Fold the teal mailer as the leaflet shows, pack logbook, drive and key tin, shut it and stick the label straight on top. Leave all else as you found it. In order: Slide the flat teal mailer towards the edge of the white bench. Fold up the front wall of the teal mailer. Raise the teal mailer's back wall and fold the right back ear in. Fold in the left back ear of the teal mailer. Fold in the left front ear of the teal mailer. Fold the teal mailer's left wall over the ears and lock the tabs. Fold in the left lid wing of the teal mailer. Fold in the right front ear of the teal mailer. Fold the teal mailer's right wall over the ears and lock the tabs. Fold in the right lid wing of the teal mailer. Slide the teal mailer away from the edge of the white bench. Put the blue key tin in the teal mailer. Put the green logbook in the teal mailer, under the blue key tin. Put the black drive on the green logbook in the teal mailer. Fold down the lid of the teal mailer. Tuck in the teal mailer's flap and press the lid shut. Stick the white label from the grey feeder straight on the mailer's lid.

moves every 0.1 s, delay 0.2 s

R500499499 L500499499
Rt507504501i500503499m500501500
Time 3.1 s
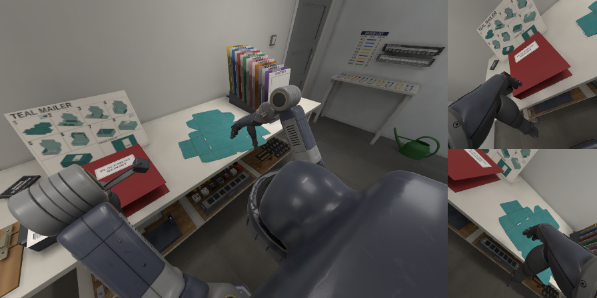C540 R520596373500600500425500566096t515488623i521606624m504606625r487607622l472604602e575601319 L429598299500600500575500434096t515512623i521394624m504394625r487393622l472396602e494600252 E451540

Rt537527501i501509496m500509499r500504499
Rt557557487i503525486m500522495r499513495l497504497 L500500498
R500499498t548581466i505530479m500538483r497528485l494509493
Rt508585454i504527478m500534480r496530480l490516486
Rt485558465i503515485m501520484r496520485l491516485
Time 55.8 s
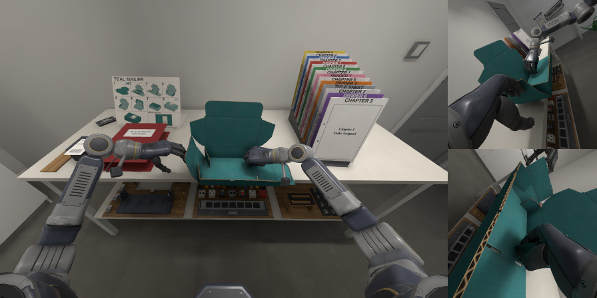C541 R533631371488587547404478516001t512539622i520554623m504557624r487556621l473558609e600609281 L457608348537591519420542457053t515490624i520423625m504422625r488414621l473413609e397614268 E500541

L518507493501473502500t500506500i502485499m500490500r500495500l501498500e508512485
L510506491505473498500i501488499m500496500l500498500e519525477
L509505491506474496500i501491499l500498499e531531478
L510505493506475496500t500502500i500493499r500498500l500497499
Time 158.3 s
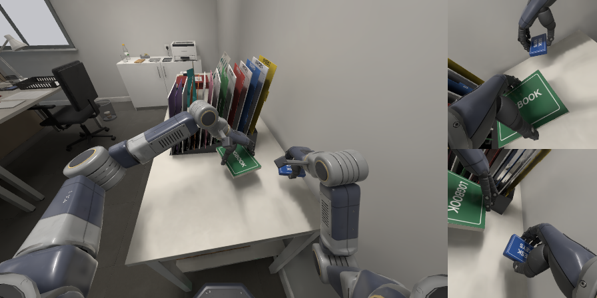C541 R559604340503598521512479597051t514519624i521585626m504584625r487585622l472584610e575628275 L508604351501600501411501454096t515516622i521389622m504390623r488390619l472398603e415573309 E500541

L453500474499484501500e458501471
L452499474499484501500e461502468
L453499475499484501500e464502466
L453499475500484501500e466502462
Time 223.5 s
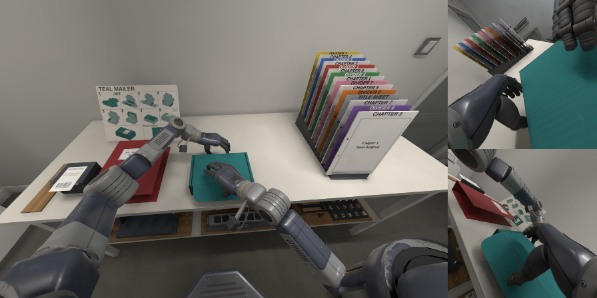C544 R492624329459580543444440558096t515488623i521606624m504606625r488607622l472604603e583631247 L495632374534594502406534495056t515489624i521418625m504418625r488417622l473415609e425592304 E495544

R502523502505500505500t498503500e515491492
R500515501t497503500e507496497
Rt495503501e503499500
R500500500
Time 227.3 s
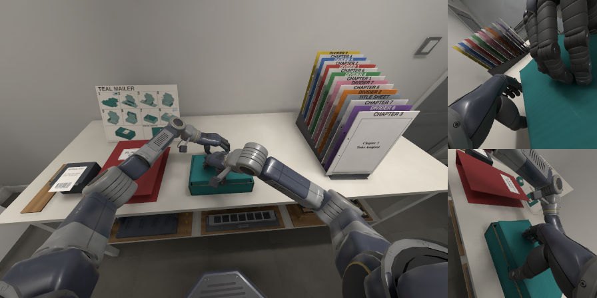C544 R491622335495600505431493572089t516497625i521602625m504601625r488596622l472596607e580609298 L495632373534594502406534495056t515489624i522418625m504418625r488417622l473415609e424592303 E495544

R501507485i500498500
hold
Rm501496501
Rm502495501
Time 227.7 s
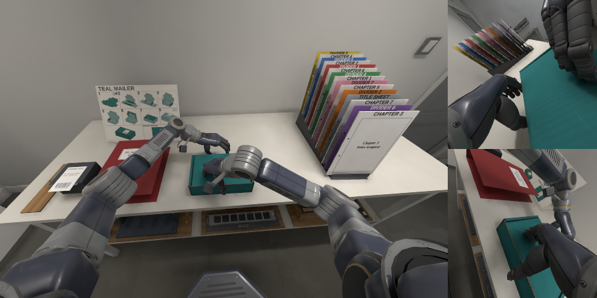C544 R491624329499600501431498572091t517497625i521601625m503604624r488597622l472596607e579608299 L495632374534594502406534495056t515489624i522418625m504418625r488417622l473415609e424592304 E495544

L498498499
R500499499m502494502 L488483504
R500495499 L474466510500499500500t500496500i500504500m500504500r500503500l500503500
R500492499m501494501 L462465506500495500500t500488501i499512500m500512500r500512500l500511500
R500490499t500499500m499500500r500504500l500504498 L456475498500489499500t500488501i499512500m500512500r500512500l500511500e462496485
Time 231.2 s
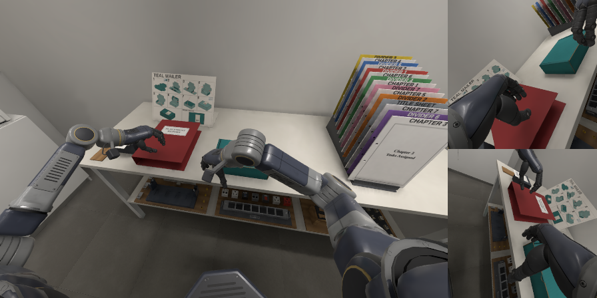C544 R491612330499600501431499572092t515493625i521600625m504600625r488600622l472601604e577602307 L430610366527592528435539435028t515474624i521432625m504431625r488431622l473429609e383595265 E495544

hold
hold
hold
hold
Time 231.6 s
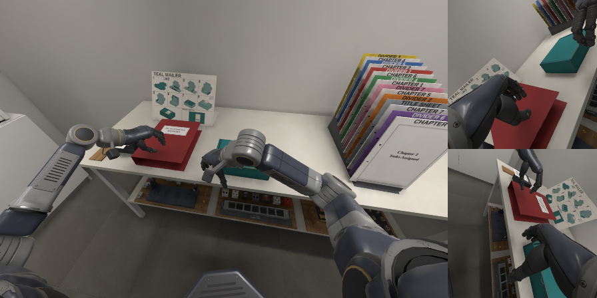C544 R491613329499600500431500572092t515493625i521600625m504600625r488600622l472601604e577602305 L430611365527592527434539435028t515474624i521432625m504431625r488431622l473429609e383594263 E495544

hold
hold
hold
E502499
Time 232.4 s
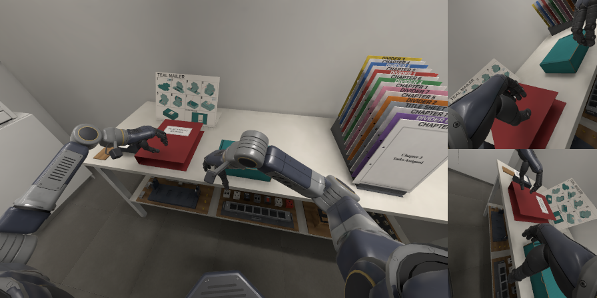C543 R498613329499600500436499577092t515493625i521600625m504600625r488600622l472601604e582602300 L440611369529592525430539440028t515474624i521432625m504431625r488431622l473429609e385595271 E499543

E622471
E619472
E600477
E567485
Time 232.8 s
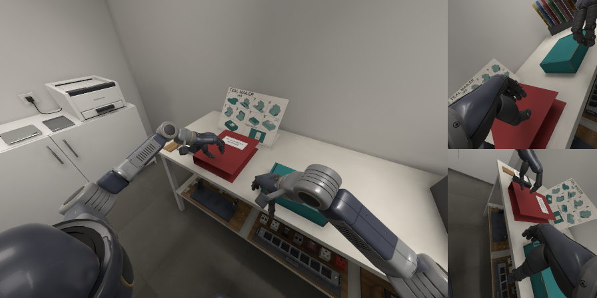C537 R545615318500600500479499598092t515493625i521600625m504600625r488600622l472601604e605604252 L512613380538592509410539479028t515474624i521432625m504431625r488431622l473429609e418597319 E527537

hold
hold
hold
hold
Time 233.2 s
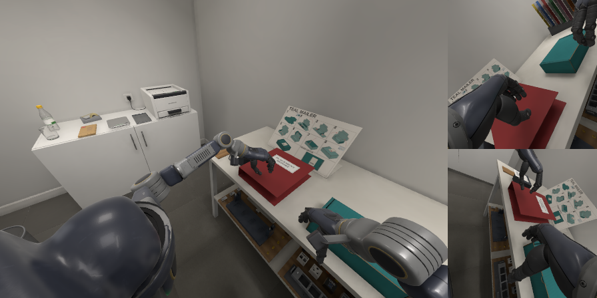C534 R564616305500600501502499600092t515493625i521600625m504600625r488600622l472601604e608605227 L546615373539592500408539500028t515474624i521432625m504431625r488431622l473429609e440598335 E540534

hold
hold
L483495515500493500500
L467491532500486499500
L460489539501483498500e480495493
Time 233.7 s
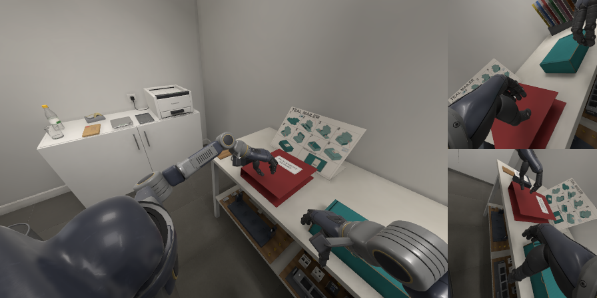C534 R564617304500600501503499600092t515493625i521600625m504600625r488600622l472601604e607605227 L544614376538592501408538497028t515475624i521432625m504431625r488431622l473429609e439598334 E541534

L461490539501483499500e482492494
L462490539500484500500e486492495
L462489538500484499500e488493496
L462489538501483499500e489493497
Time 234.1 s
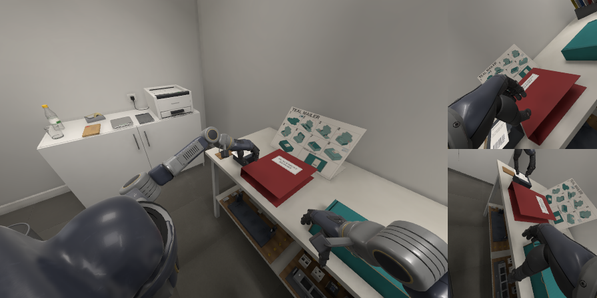C534 R564617304500600501502499600092t515493625i521600625m504600625r488600622l472601604e608605227 L527610394539592511412540474028t515475624i521432625m504431625r488431622l473429609e432596331 E541534

L462489538501483499500e491492498
L462490538501484499500e494491500
L465490535501485499500e496491501
L479494521501490500500
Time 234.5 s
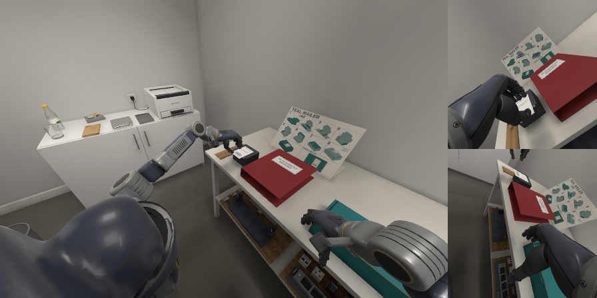C534 R564616304500600501503499600092t515493625i521600625m504600625r488600622l472601604e608605227 L510605412536591521422542454028t515475624i521432625m504431625r488431622l473429609e427592330 E541534

L493497506
hold
L501499498500500500500
L501503498501500498500t500499500r500501500l500501500
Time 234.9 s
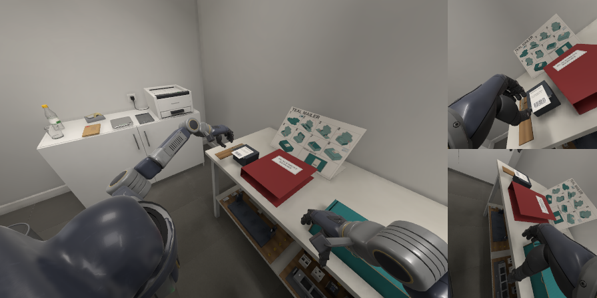C534 R564616304500600501503499600092t515493625i521600625m504600625r488600622l472601604e608605227 L504604418534591525426542447028t515475624i521432625m504431625r488431622l473429609e427591330 E541534

L502522499506501491500t500495499i500502500m500501500
L505541500512501484500t500498500m500502500r500502500l500502500
L508548502513500482500t500496499m500501500
L511544505512500484500t500500501i500501500m500503500r500502500l500502500e532549480
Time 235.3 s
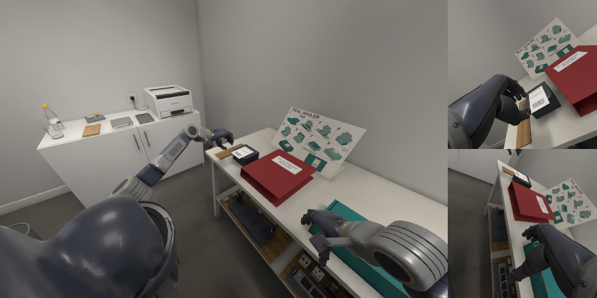C534 R564616304500600501503499600092t515493625i521600625m504600625r488600622l472601604e608605227 L506613418546583532432556452024t515472624i521433625m504432625r488432622l473430609e429605325 E541534

L514534508509500488500t500497500i500502500m500501500e532529492
L517523510506500493500t500501500i500501500m500502500
L519512511503500497500
L518504511t500497500i500504500m500504500r500505500l500504500
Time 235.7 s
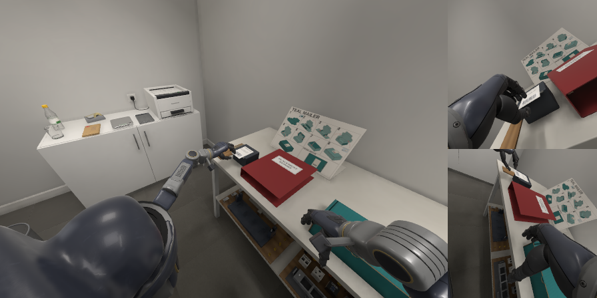C534 R564617304500600501503499600092t515493625i521600625m504600625r488600622l472601604e608605227 L512628423560568542445573461020t515470624i521435625m504434625r488434622l473432609e442619320 E541534

L510499507i500505500m500505500r500506500l500505500
L503498501i500505500m500505500r500506500l500505500
Lt500496500i500505500m500505500r500506499l500505500
Li500505500m500505500r500506500l500505500
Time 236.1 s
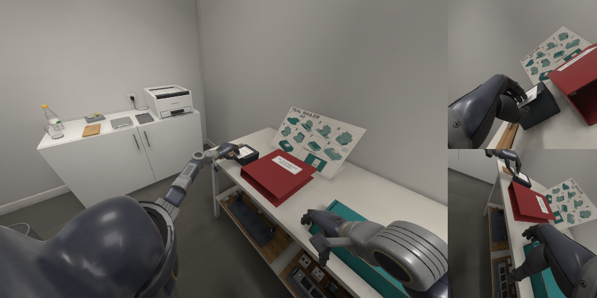C534 R564617304500600501503499600092t515493625i521600625m504600625r488600622l472601604e607605227 L517630426561567543445574461013t515467624i521440625m504439625r488440622l473436609e447618323 E541534

Lt499496500i500505500m500505500r500505500l500505500
Lt499496500i500505500m500505500r500505500l500506500
Lt500495500i500506500m500500499r500504500l500506500
Lt500495499i500503499m500502499r500504500l500505500
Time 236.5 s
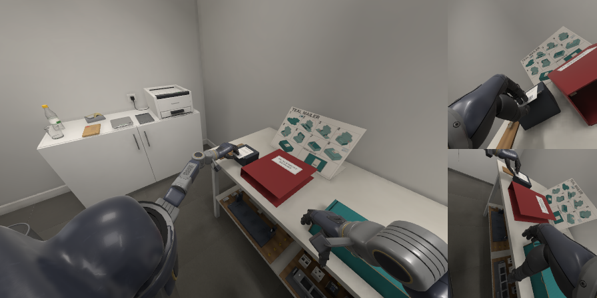C534 R564616304500600501502499600092t515493625i521600625m504600625r488600622l472601604e608605227 L517629426561567543445574461006t515466625i521445626m504444626r488446622l473443610e447618323 E541534

Lt501492497i499504498m500502499
Li499503498r500502499
Lt501491497i500501498r500502499
L500501499500500500500
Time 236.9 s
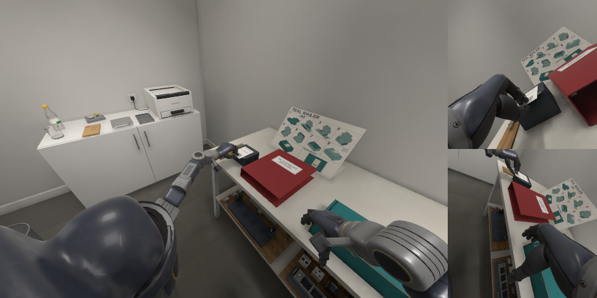C534 R564617305500600501503499600092t515493625i521600625m504600625r488600622l472601604e608605227 L517629426561567543445574461004t515465625i520448626m504445625r488449622l473448610e447618323 E541534

Li500503497
Lt501491497m500502499
L501499499t501489497i500504499m500503499l500501500
L501493499
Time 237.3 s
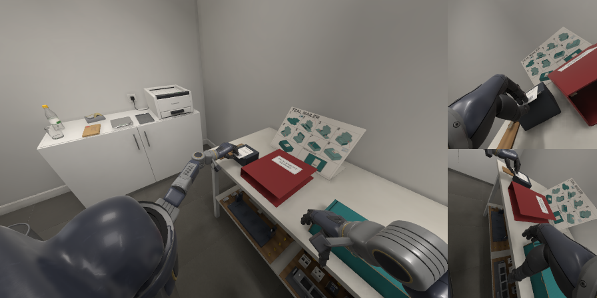C534 R564617305500600501503499600092t515493625i521600625m504600625r488600622l472601604e608605227 L517629426561567543445575462003t515464624i521447624m504445625r487449622l473448610e447619323 E541534

L500486499t501488496i500505499m500504499r500503499
L500480499t501488496i499506498r501504498
L498476498i499508497m500504498r501505498l500501500e490491504
L497471496t501489496i499509496r500501500e487489505
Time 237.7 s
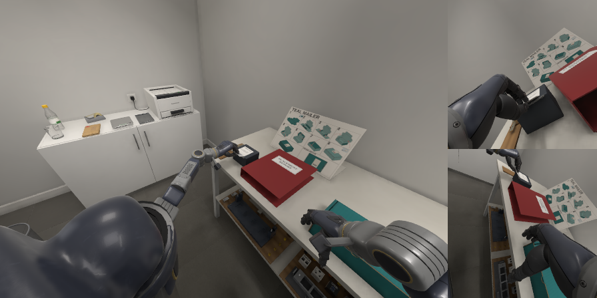C534 R564617304500600500503500600092t515493625i521600625m504600625r488600622l472601604e608605226 L517624426561567543445574461000t515460623i521447625m504447625r488451621l473449610e446617324 E541534

L496468495t501489496i499509496m501505498
L493466493i499509496
L489465491r500501500
L487464489
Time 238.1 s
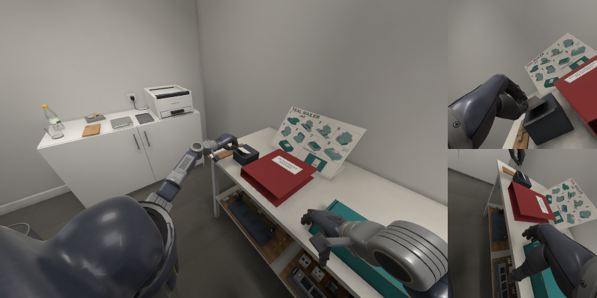C534 R564616304500600501503499600092t515493625i521600625m504600625r488600622l472601604e608605227 L515611425561567543445574461000t515459623i520448625m504448625r488452621l473450610e439613325 E541534

L486465488e481486499
L491478492
L497492496
hold
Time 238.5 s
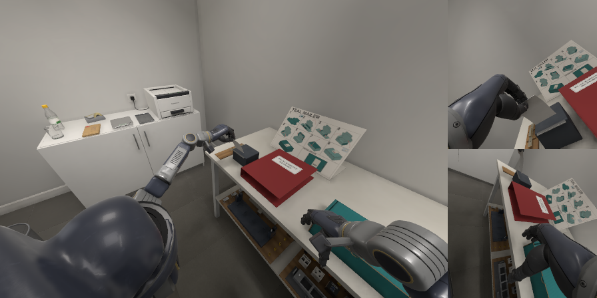C534 R564616305500600501502499600092t515493625i521600625m504600625r488600622l472601604e608605227 L509598421560567543445574461000t515459623i520448625m505448625r488453621l473450610e432608325 E541534

hold
hold
hold
Lm500505497r500501500
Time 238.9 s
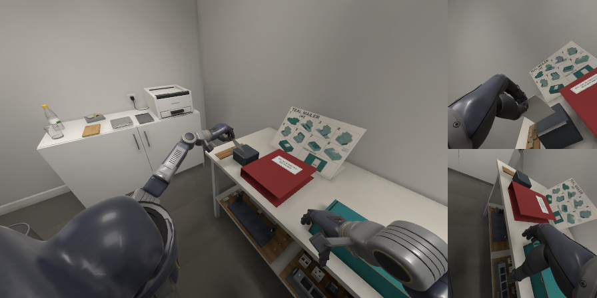C534 R564617304500600501503499600092t515493625i521600625m504600625r488600622l472601604e608605227 L510598421561567543445574461000t515459623i520448625m505448625r488453621l473450610e432608324 E541534

L501498499
hold
hold
hold
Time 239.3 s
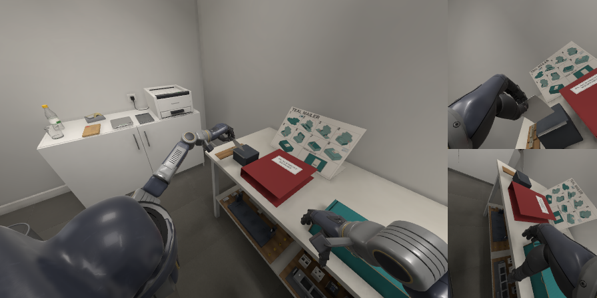C534 R564617304500600501503499600092t515493625i521600625m504600625r488600622l472601604e608605227 L510598421561567543445574461000t515459623i520448625m504448624r488454621l473450610e432608324 E541534

E492501
E470505
E438512
E405518
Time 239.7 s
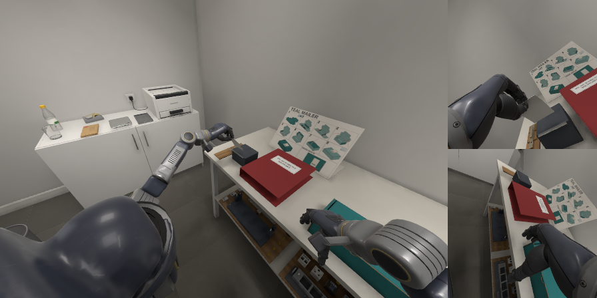C534 R561616307500600501499499600092t515493625i521600625m504600625r488600622l472601604e608605231 L502598421559567545447574459000t515459623i520448625m504448624r488454621l473450610e429608322 E538534

E380523
E367526
E369526
E385522
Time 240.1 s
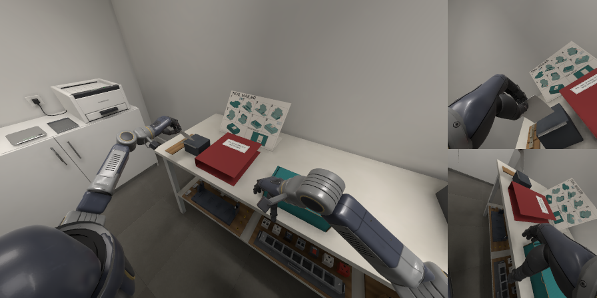C539 R520615327500600500454499589092t515493625i521600625m504600625r488600622l472601604e595603280 L416596403532567567471574440000t515459623i520448625m504448624r488454621l473450610e394606281 E512539

E413517
E449510
hold
Lt501490497m500506497r500499500
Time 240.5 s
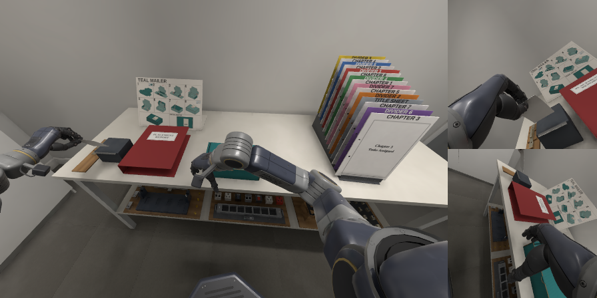C544 R478613327499600500422499562092t515493625i521600625m504600625r488600622l472601604e566602315 L352594354502567574498574433000t515459623i520448625m504448624r488454621l473450610e383604234 E487544

hold
hold
hold
hold
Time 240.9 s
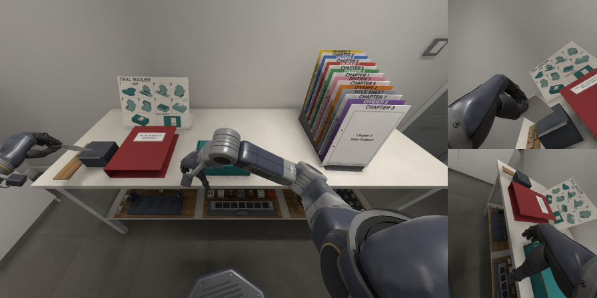C544 R475613327499600500420499560092t515493625i521600625m504600625r488600622l472601604e564602317 L349594349500567574500574433000t515459623i520448625m504448624r488453621l473450610e383604231 E486544

R510499507500497500500t500504500i500494500m500495500r500496500l500499501 L525500501501500500500
R520498514500495500500t500511500i500487500m500488500r500489500l500493503 L548501504503500500500e508513488
R524498516500494500500t500510500i500488500m500488500r500489500l500491504 L557500505503500499500
R523498516500494500500t500509499i501488500m500488500r500489500l500488503 L556500505503500499500
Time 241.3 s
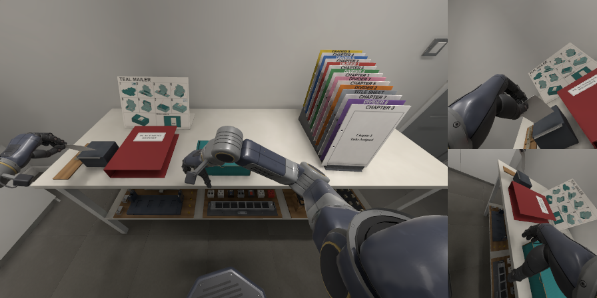C544 R479612330500600500418500557080t515498625i520593625m504594625r488595622l472597606e568602316 L359595351500565576500576435000t515459623i520448625m504448624r488453621l473450610e385607228 E486544

R522498517500494500500t500510499i501488500m500488500r500489500l500487501 L554502505503500499500
R522498517500494500500t500511500i500488500m500488500r500488500 L553503505503501499500e505506497
R522498517500493500500t500512500i500488500m500488500r500488500l500494498 L555502505503501499500e512514503
R523498516500493500500t500511500i500489500m500488500r500488500l500492499 L556501505503501499500
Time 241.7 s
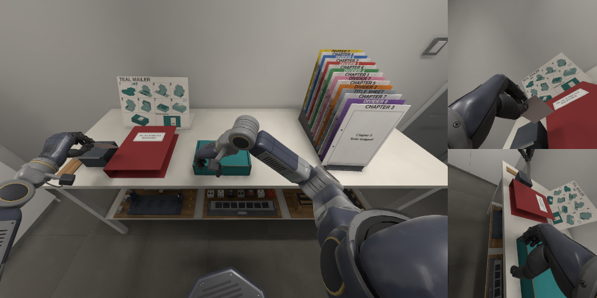C544 R488612337500600500413500549051t515512624i521577625m504578625r488580622l473579610e575603312 L382596353501562578501578438000t515459623i520448625m504448624r488453621l473450610e387610224 E486544

R523498516500494500500t500510500i500495500m500495500r500495500l500494500 L555500505503500499500
R522498517500494500500t500505500i500499500r500495500l500494500 L554501505502500499500
R522498517501494500500t500504499i500496499m500498499l500496500e512496496 L553502504502500499500
R522498516501494500500t500502500i500498500m500497500e511495496 L553502504503500499500
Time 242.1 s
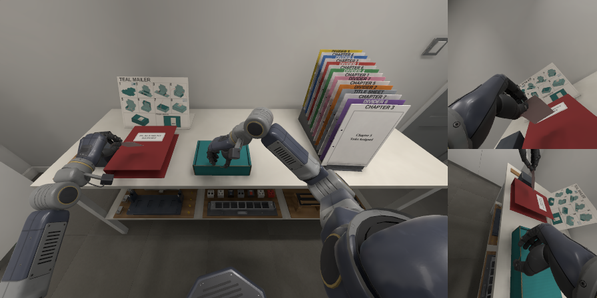C544 R498611345500600500408500539030t515524624i521568625m504569625r488570622l473572609e581603309 L406596356503559581502581441000t515459623i520448625m504448624r488453621l473450610e402625231 E486544

R522499516500494500500t500504500i500498500m500499500e508496497 L553502504503500499500
R522499516500494500500t501513497i500494499m500497499e507495499 L553502505503500500500
R522498516500494500500t500501500i500499500m500499500 L553502505503500500500
R521497516500494500500i500503501 L553502505503500499500
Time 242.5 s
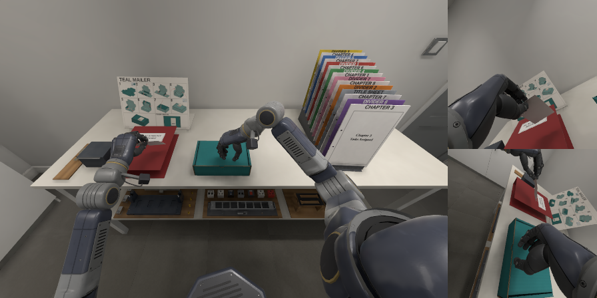C544 R507611352499600500405499531020t516530624i521564625m504566625r488567622l473569609e585601308 L430597358504555583504583445000t515459623i520448625m504448624r488453621l473450610e421634237 E486544

R521498516500494500500i500504501m500501501 L554502505503500499500
R521498516500494500500 L554502504503500500500
R521498516500494499500 L554502504503500500500
R521498516501494499500 L554502505503500499500
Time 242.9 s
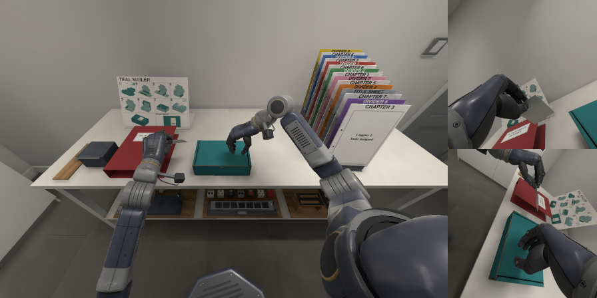C544 R517610360499600500402499522024t515528624i521566626m504566625r488567622l473569609e587598308 L453598361504552585505585448000t515459623i520448625m504448624r488453621l473450610e433637240 E486544

R521498516501494500500 L554502505504500499500e509497518
R521498516500494500500 L554501504504500499500
R521498516500494499500 L554501504503500499500
R520498516500494499500 L554501504503500499500t500490496m501506496r500501500
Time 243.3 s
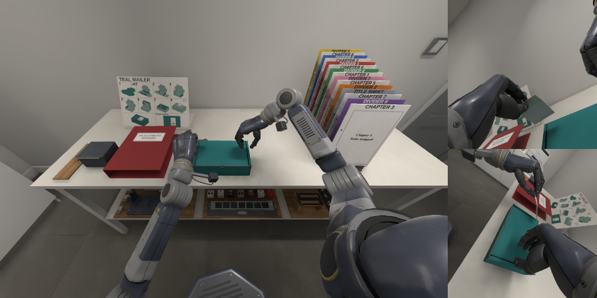C544 R526609367499600500401499512024t515527624i521566626m504566625r488567622l473569609e587594310 L477599363505548588506587452000t515459623i520448625m504448624r488453621l473450610e438636248 E486544

R520498516500494500500 L553501504503500499500
R519498515500494500500e499485507 L549501504503500499500
R512498508 L530500502
R503498501
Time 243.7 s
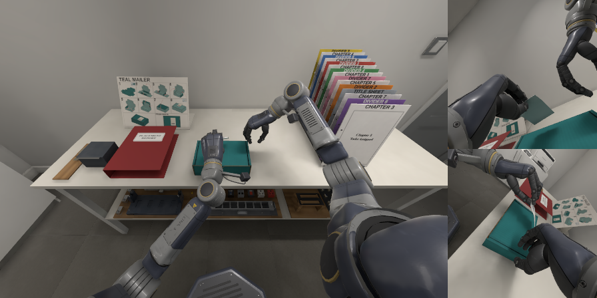C544 R535609375499600500400499503024t515527624i521566626m504566625r488567622l473569609e587589313 L500600366505544590507589456000t515459623i520448625m504449624r488454621l473450610e445632259 E486544

hold
hold
L499499499
hold
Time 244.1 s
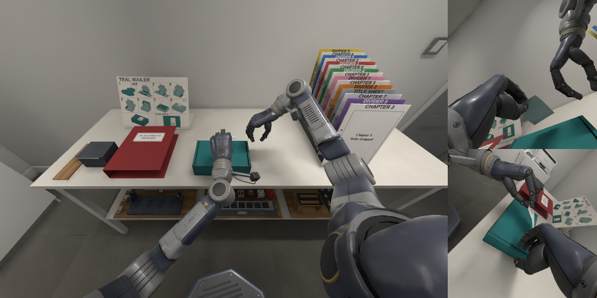C544 R536609376500600500400500502024t515527624i521566626m504566625r488567622l473569609e587588313 L503600366505544590508589456000t515459623i520448625m504449624r488454621l473450610e446632261 E486544

R500500500 L499500499
R499500500 L498501499
L498500499
hold
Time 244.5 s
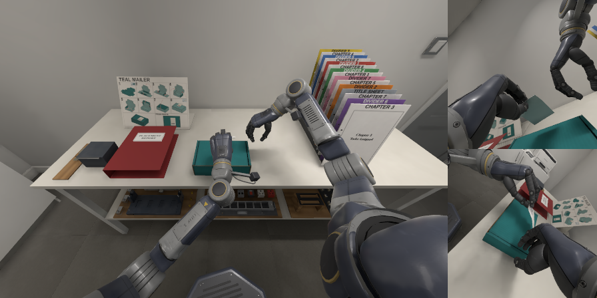C544 R536609376500600500400500502024t515527624i521566626m504566625r488567622l473569609e586588313 L502600366505544590507589456000t515459623i520448625m504449624r488454621l473450610e445632261 E486544

hold
L500513498502500500500
L500526497503499499500
L499528496503499499500
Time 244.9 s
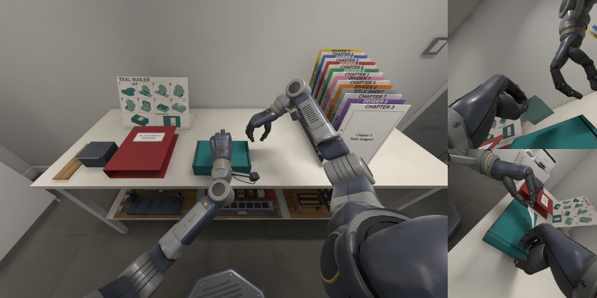C544 R536609376500600500400500502024t515527624i521566626m504566625r488567622l473569609e586588313 L502602366505543590507590457000t515459623i520448625m504449624r488454621l473450610e445632260 E486544

L499523495
L499520493499500500500
L500518490496500500500
L499517489495501500500
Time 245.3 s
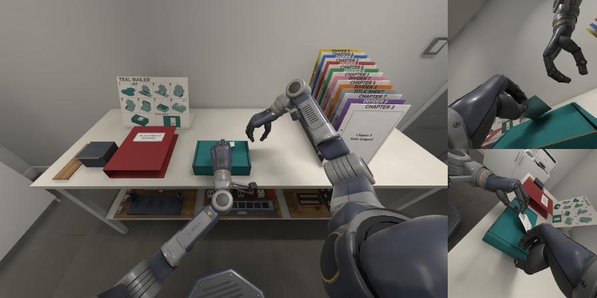C544 R536609376500600500400500502024t515527624i521566626m504566625r488567622l473569609e586588313 L502613364505541591508591459000t515459623i520448625m504449624r488454621l473450610e444634255 E486544

L499515490496501500500
L499509494
L499502498499500500500
L499500499
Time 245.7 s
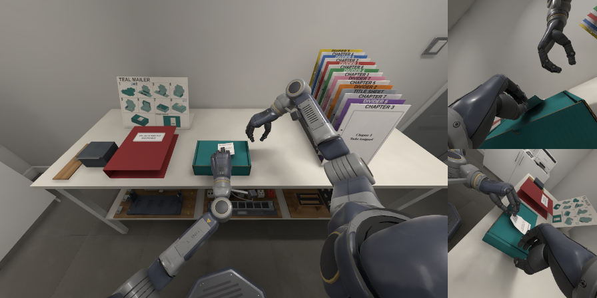C544 R536609376500600500400500502024t515527624i521566626m504566625r488567622l473569609e586588313 L502620361505546589508588454000t515459623i520448625m504449624r488454621l473450610e444635251 E486544

hold
hold
hold
hold
L498500499
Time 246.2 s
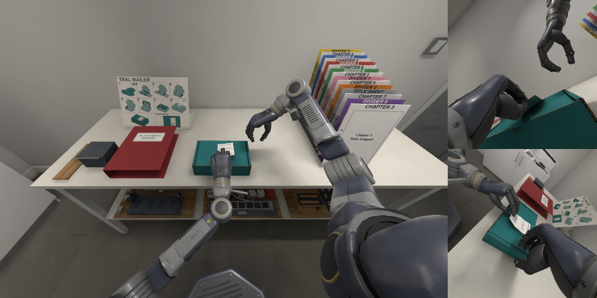C544 R536609376500600500400500502024t515527624i521566626m504566625r488567622l473569609e586588313 L502620361506547588508588453000t515459623i520448625m504449624r487453621l473450610e444635251 E486544

hold
hold
hold
L499499499500501501500t501490497i500508497r501502499
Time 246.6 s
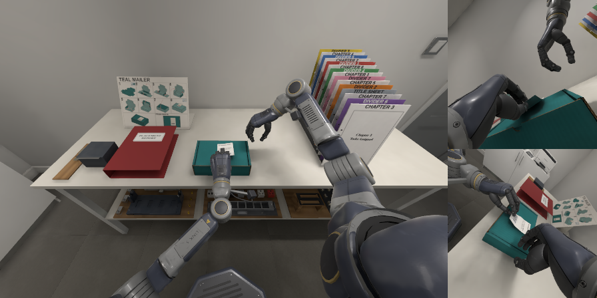C544 R536609376500600500400500502024t515527624i521566626m504566625r488567622l473569609e586588313 L502620361505547588508588453000t515459623i520448625m504449624r487453621l473450610e444636251 E486544

L498499499
L497499499500502501500
L497499498500503502500
L497499498m500505498r500502498l500501500
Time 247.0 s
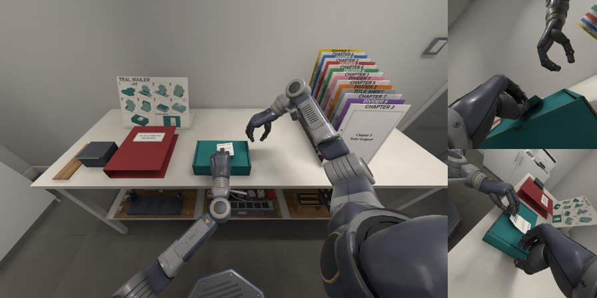C544 R536609376500600500400500502024t515527624i521566626m504566625r488567622l473569609e586588313 L501620361506547588506588453000t515459624i521448625m504449623r488454621l473450610e443636250 E486544

L497499499501502501500
hold
L499500499
Lt501489496i500509497r501500500
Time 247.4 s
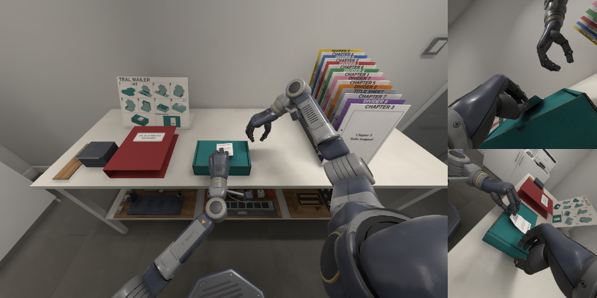C544 R536609376500600500400500502024t515527624i521566626m504566625r488567622l473569609e586588313 L501620360508546588502588453000t515459624i521448625m504449624r488455620l473451610e442636248 E486544

hold
R496500499
R481504502501499500500
R464508504
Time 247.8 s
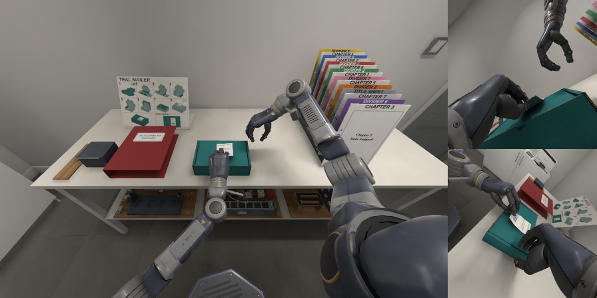C544 R536609376500600500400500502024t515527624i521566626m504566625r488567622l473569609e586588314 L501620360508546588502588453000t516460624i522449625m504449624r489454620l473451610e442636248 E486544

R455510505
R454510506
R455510506500500500500e475498512
R458511505e476497511
